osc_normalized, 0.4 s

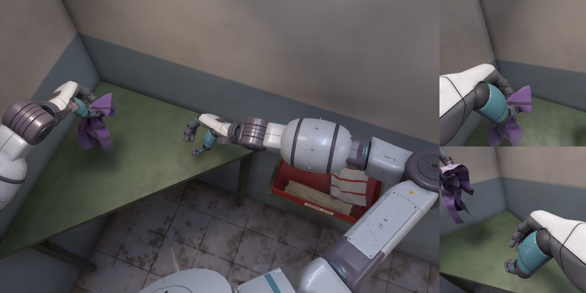R 639 -205 181, 0 64 -77, 100 1 1, 30, tips 21 33 153, 30 83 154, 6 83 154. L 765 33 351, -3 -42 -91, -100 8 0, 1, tips 23 -52 150, 29 -73 154, 6 -73 153. Base. Camera 111 -87 1286, 40 -16 -90, -38 -92 0

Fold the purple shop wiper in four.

[0.000, 0.000, 0.000, 0.000, 0.000, 0.000, 0.51, 0.000, 0.000, 0.000, 0.000, 0.000, 0.000, 0.000, 0.000, 0.000, 0.000, 0.000, 0.000, 0.000, 0.000, 0.000, 1.00, 0.000, 0.000, 0.000, 0.000, 0.000, 0.000, 0.000, 0.000, 0.000, 0.000, 0.000, 0.000]
